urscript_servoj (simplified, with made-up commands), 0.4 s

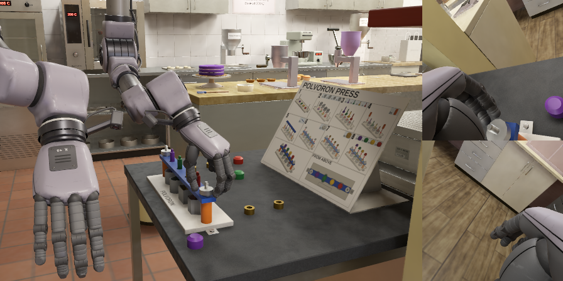R joints 40 -20 31 147 38 -152, 620 59 124, 0 0 -100, 100 0 0, 96, tips 15 -12 123, 26 105 124, 5 106 125, -16 106 122, -40 102 103. L joints -10 -2 88 -31 -52 51, 407 318 88, 0 1 -100, -79 -62 -1, 40, tips 15 -16 124, 23 -72 125, 5 -71 125, -11 -40 66, -27 -38 59. Torso joints 725. Base. Camera 1144 37 397, -90 35 -25, 37 93 0
right: servoj([0.6894, -0.3454, 0.5354, 2.5619, 0.6662, -2.6502])
right: rq_move(0)
right: set_thumb([0.015, -0.012, 0.123])
right: set_index([0.026, 0.105, 0.124])
right: set_middle([0.005, 0.106, 0.125])
right: set_ring([-0.016, 0.106, 0.122])
right: set_little([-0.040, 0.102, 0.103])
left: servoj([-0.1666, -0.0359, 1.5385, -0.5393, -0.9000, 0.8893])
left: rq_move(148)
left: set_thumb([0.015, -0.016, 0.124])
left: set_index([0.023, -0.072, 0.125])
left: set_middle([0.005, -0.071, 0.125])
left: set_ring([-0.011, -0.040, 0.066])
left: set_little([-0.027, -0.038, 0.059])
set_torso([0.725])
set_base([0.000, 0.000, 0.0000])

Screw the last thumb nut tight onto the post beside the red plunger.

left: servoj([-0.1331, -0.0674, 1.4904, -0.6519, -0.9831, 1.0924])
left: rq_move(184)
left: set_thumb([0.015, -0.024, 0.124])
left: set_index([0.022, -0.065, 0.125])
left: set_middle([0.005, -0.064, 0.125])
left: set_ring([-0.012, -0.041, 0.065])
set_base([0.000, 0.000, 0.0003])
